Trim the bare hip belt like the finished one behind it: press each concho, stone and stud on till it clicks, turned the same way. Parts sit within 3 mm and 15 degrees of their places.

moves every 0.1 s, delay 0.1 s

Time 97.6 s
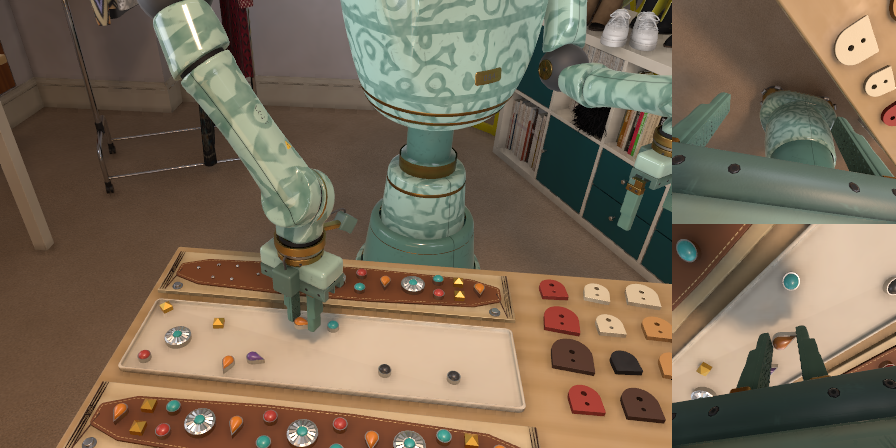C535 R489645399500600500584500445027e452532425 L637634454500600500413500450110e612590521

R490499532500535500500
R491500532500535500500
R491501532500534500500
R491501532500534499500
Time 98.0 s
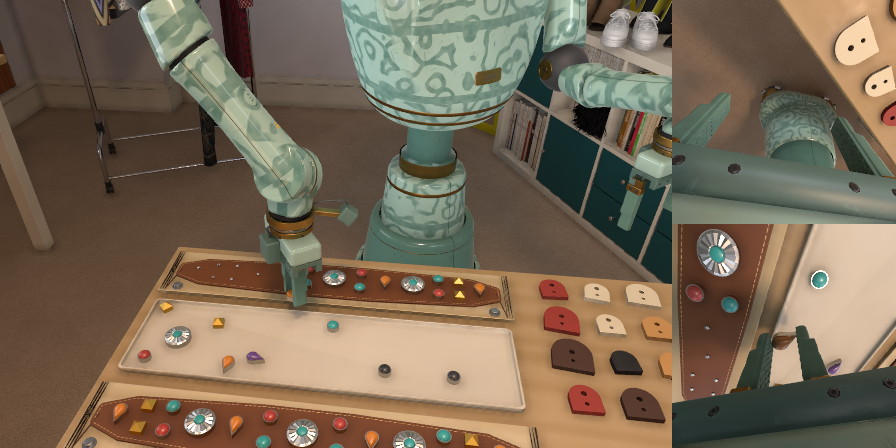C535 R484645414500600500539500408027e445531431 L637634453500600500413500450110e612590521

R491501532500534499500
R491502531500534500500
R491503528500532500500
R494504521500523500500
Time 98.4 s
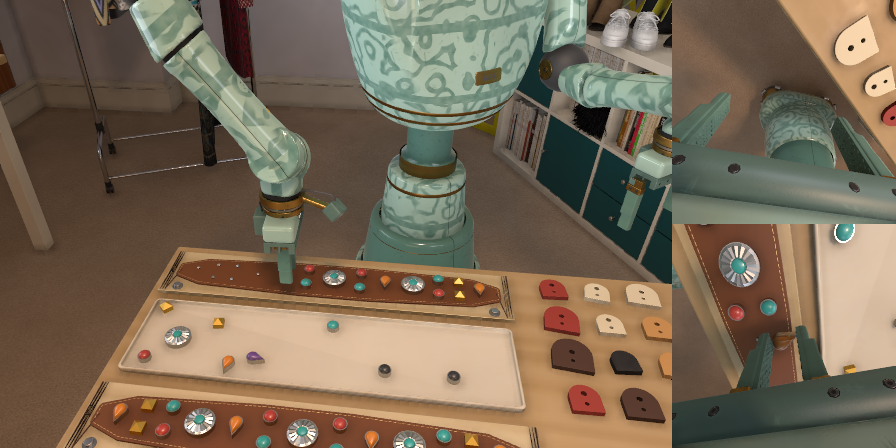C535 R480646428500600500488500401027e441530436 L637634454500600500413500450110e612590521

R496505513500514500500
R499507507500507500500
R500508502
R500505500
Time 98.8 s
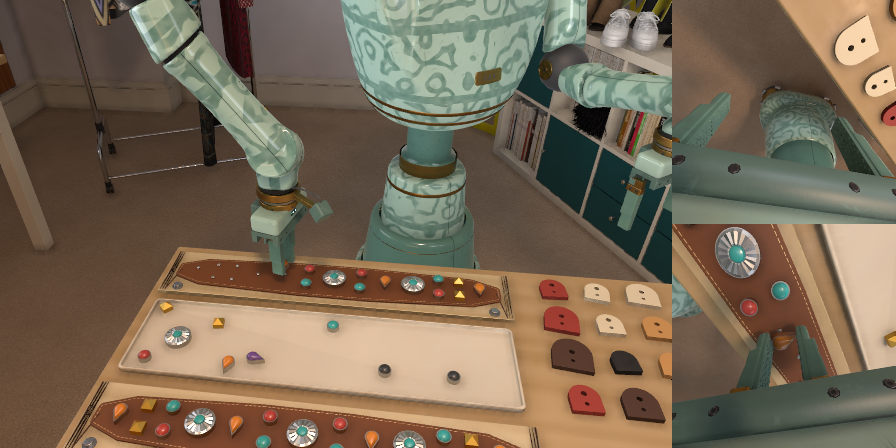C535 R478648435500600500464500407027e440531437 L637634454500600500413500450110e612590521

hold
hold
R501503500500501500500
R501508500
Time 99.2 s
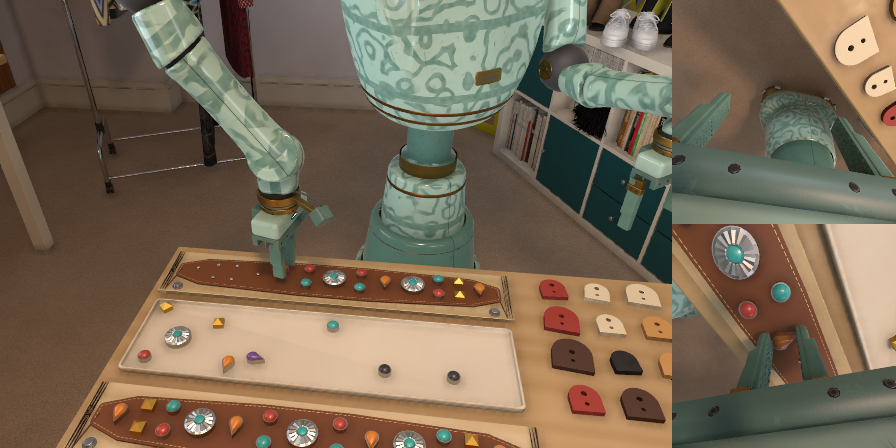C535 R478650435500600500464500407027e440532437 L637634453500600500413500450110e612590521

R501510501
R500510501
R499508501
R499510502
